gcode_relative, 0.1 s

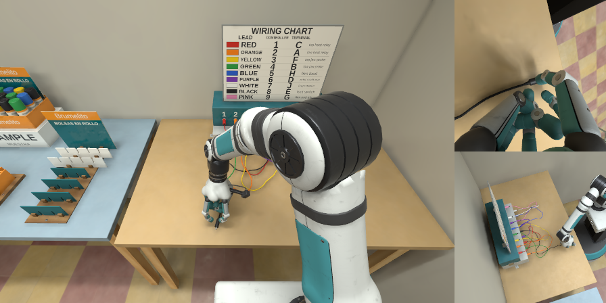R 396 223 873, -32 3 -95, -20 97 10, 28, tips 0 25 105, 27 -9 146, 17 24 148, 4 -11 124, 23 9 79. Base. Head 0 45. Camera 23 188 1557, 71 0 -71, 0 -100 0

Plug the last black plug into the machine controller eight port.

G91 G1 X0.8 Y-0.1 Z0.1 A-0.1 B0.1 C-0.5 S35.0
